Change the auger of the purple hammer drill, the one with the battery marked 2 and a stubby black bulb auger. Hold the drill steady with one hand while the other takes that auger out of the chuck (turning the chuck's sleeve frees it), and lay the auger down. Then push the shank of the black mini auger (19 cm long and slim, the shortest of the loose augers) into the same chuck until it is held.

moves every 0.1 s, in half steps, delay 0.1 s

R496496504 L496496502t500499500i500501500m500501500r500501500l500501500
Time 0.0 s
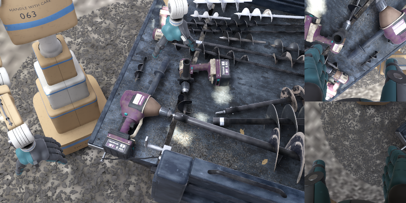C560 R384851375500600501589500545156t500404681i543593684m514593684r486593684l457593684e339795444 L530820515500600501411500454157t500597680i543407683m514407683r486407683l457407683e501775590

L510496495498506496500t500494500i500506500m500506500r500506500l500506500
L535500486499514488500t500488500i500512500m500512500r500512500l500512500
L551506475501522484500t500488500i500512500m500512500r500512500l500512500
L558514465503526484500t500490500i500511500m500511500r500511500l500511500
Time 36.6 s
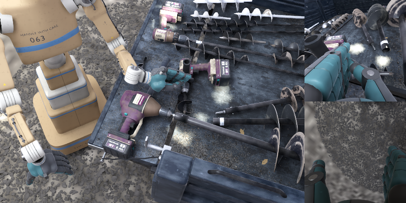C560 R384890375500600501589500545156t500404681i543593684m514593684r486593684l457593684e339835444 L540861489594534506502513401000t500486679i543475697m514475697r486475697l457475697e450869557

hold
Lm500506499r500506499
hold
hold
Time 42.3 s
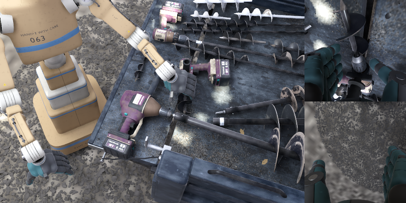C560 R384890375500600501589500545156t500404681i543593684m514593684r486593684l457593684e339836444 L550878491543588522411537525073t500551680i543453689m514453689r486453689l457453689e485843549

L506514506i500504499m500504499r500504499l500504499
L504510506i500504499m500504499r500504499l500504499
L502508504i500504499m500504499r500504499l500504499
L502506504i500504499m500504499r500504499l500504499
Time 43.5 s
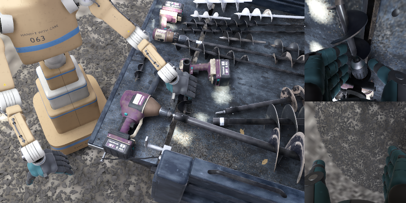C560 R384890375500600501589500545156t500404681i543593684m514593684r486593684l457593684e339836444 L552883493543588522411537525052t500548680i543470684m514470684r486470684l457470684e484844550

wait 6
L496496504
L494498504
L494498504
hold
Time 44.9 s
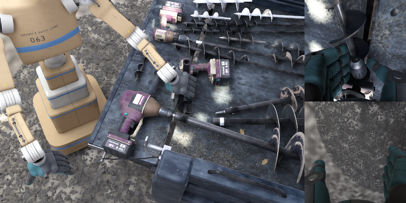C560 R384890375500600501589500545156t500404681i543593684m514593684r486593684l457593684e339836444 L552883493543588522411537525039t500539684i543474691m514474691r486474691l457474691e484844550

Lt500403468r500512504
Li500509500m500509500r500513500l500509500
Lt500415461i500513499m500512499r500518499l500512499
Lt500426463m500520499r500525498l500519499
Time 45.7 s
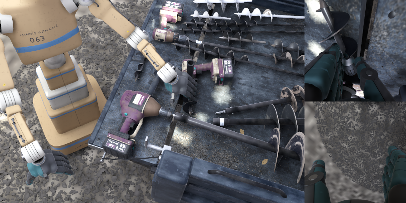C560 R384890375500600501589500545156t500404681i543593684m514593684r486593684l457593684e339835444 L551882493542588522410537524034t500512692i543452697m514452697r486452697l457452697e484844549

L508500506501504510500t500432462i500547495m500547495r500552494l500546495
L510500507501506514500t500433463i500550493m500550493r500556492l500550494
L508502506501506516500t500431461i500553492m500553492r500558491l500552492
L508504508501508518500t500431462i500556491m500556491r500558491l500555491
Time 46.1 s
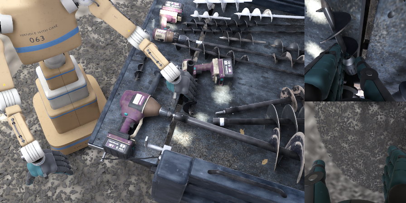C560 R384890375500600501589500545156t500404681i543593684m514593684r486593684l457593684e339835444 L551881492534591523407529523033t500512692i543454698m514454698r486454698l457454698e487840547

L508504508499508520500t500429459i500559489m500559489r500559490l500559489
L508504508499508522500t500429460i500561487m500561487r500559490l500561488
L504506508499508522500t500425458i500563486m500562486r500558489l500562486
L501510510499508518500t500426458i500565484m500564484r500558489l500564484
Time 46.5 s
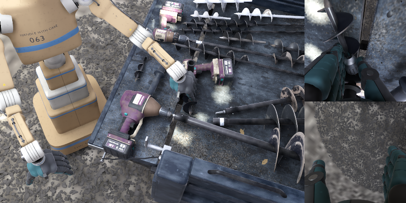C560 R384890375500600501589500545156t500404681i543593684m514593684r486593684l457593684e339835444 L553880492526594523405521523032t500516693i543458698m514458698r486458698l457458698e490835545

Lt500423456i500566483m500566483r500558488l500566483
Lt500423457i500567482m500567482r500558488l500560486
Lt500419454i500564482m500564482l500532496
L495514510501508514500t500420455r500557487l500523498
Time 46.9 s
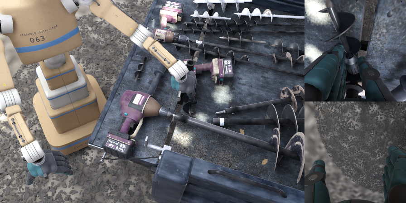C560 R384890375500600501589500545156t500404681i543593684m514593684r486593684l457593684e339836444 L553880492526594522405521523032t500519693i543461698m514461698r486461698l457461698e490835545

L497514510501508520500t500418453r500558486l500521498
L497516512501508524500t500419454r500559486l500520498
L499520512501508526500t500417451r500561485
L499522514501508528500t500418452r500562484
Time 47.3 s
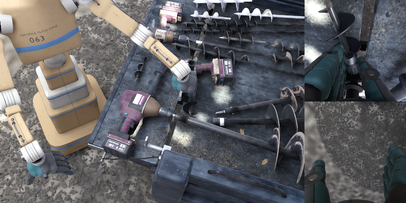C560 R384890375500600501589500545156t500404681i543593684m514593684r486593684l457593684e339836444 L554879492520595522404515523032t500519693i543461698m514461698r486461698l457461698e492832543

L499524514500508530500t500416450r500563483
L499524514500508530500t500417451r500564483
L497524512501508528500t500415448r500564482
L495524512501508526500t500416449
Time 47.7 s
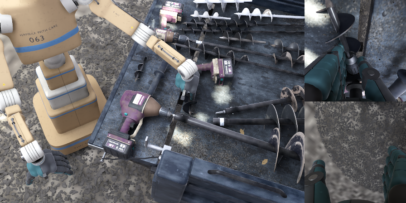C560 R384890375500600501589500545156t500404681i543593684m514593684r486593684l457593684e339835444 L554879492510597522403505524032t500519693i543461698m514461698r486461698l457461698e493827541

Lt500414446
Lt500415448i500565482m500565482r500565482
Lt500413445
L491528512t500414446
Lt500413443
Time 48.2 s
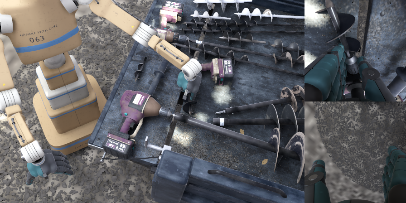C560 R384890375500600501589500545156t500404681i543593684m514593684r486593684l457593684e339835444 L555878492505598521403500524032t500519693i543461698m514461698r486461698l457461698e494824538

Lt500413444
L491526512501508512500t500412442
L493524512501508516500t500413444
L493518510501508520500t500412442
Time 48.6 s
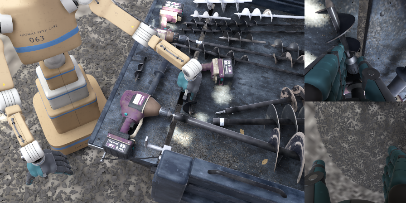C560 R384890375500600501589500545156t500404681i543593684m514593684r486593684l457593684e339835444 L555878492505598522403499524032t500518693i543461698m514461698r486461698l457461698e494823538

L493514510501508520500t500413444
L494512508501508520500t500412442r500564482
L494512508501508518500t500414444l500520498
L492512508499510516500t500413442
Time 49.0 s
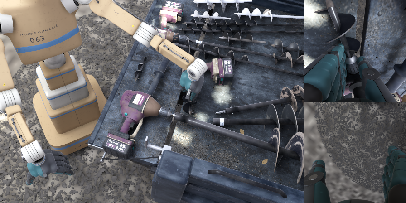C560 R384890375500600501589500545156t500404681i543593684m514593684r486593684l457593684e339835444 L556878492495597522403490523030t500517693i543462698m514462698r486461698l457462698e495816532

Lt500414444
Lt500414442
Lt500415444
Lt500414442
R498498502 Lt500427461i500536495m500536495r500535495l500494500
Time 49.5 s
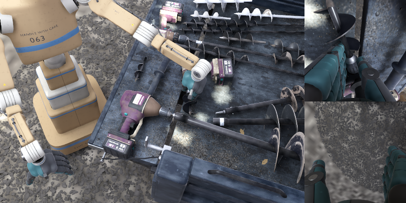C560 R384890375500600501589500545156t500404681i543593684m514593684r486593684l457593684e339836444 L556878492490597523404484523030t500517693i543462698m514462698r486461698l457462698e495810527

Lt500466489i500491500m500491500r500491500l500491500
Lt500508501i500490499m500490500r500490499l500490499
L492514508498508502500t500510501i500495500m500495500r500495500l500495500
Lt500509501i500495499m500495499r500495499l500495499
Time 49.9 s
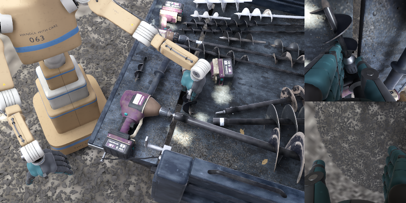C560 R384890375500600501589500545156t500404681i543593684m514593684r486593684l457593684e339835444 L555879493489597522405483525041t500518693i543452697m514452697r486452697l457452697e495811528

Li500495499m500495499r500495499l500495499
Lt500503500i500495499m500495499r500495499l500495499
L490492505t500503500i500495499m500495499r500495499l500495499
Lt500503500i500495499m500495499r500495499l500495499
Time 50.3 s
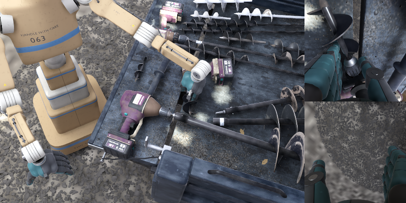C560 R384890375500600501589500545156t500404681i543593684m514593684r486593684l457593684e339836444 L555880493489597523405483527051t500523693i543447697m514447697r486447697l457447697e495812528

L492494504t500503500i500495499m500495499r500495499l500495499
Li500495499m500495499r500495499l500495499
Li500495499m500495499r500495499l500495499
Li500495499m500495499r500495499l500495499
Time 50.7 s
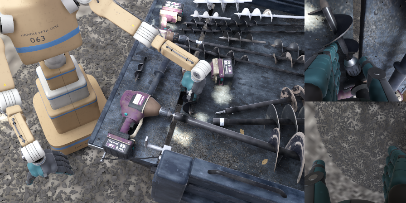C560 R384890375500600501589500545156t500404681i543593684m514593684r486593684l457593684e338836444 L556880493489597522405483527060t500526693i543440696m514440696r486440696l457440696e495812528

L490492505i500495499m500495499r500495499l500495499
L490482501500500494500i500495499m500495499r500495499l500495499
L488470499499500488500i500495499m500495499r500495499l500495499
L488464499499498486500i500495498m500495498r500495498l500495498
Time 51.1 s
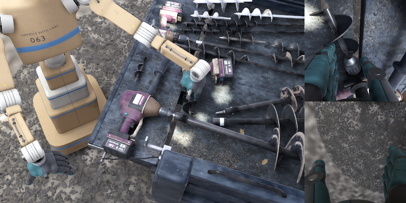C560 R384890375500600501589500545156t500404681i543593684m514593684r486593684l457593684e338836444 L555877492493597522405487528066t500526693i543435695m514435695r486435695l457435695e495816532

L488464497497496486500i500495498m500495498r500495498l500495498
L479464489489490485500i500495498m500495498r500495498l500495498
L467466482481484487500i500495498m500495498r500495498l500495498
L459466482475480487500i500495498m500495498r500495498l500495498
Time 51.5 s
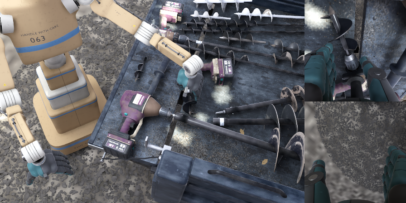C560 R384890375500600501589500545156t500404681i543593684m514593684r486593684l457593684e338836444 L552871490503599517403499523071t500526693i543430693m514430693r486430693l457430693e496822539

L457468480473478487500i500495498m500495498r500495498l500495498
L459472480473478487500i500495498m500495498r500495498l500495498
L461474480473478487500i500495498m500495498r500495498l500495498
L463476482473480487500i500495498m500495498r500495498l500495498
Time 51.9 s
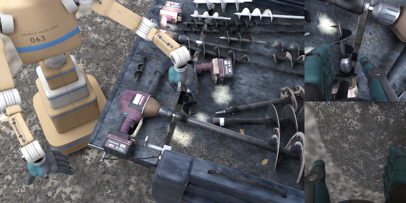C560 R384890375500600501589500545156t500404681i543593684m514593684r486593684l457593684e338836444 L543864484515599496401516504078t500526693i543423690m514423690r486423690l457423690e496829555

L463476486473480487500i500495498m500495498r500495498l500495498
L464478490475480487500i500495498m500495498r500495498l500495498
L468480494475480487500i500495497m500495497r500495497l500495497
L472480501473480487500i500496498m500496498r500496498l500496498
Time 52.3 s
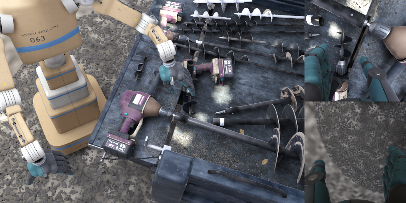C560 R384890375500600501589500545156t500404681i543593684m514593684r486593684l457593684e339835444 L536860481529594481405526486084t500526693i543417687m514417687r486417687l457417687e495832566

L476480507473480487500i500498498m500498498r500498498l500498498
L479482513475480487500i500502500m500502500r500502500l500502500
L483482517475480487500
L485482521473480485500i500504500m500504500r500504500l500504500
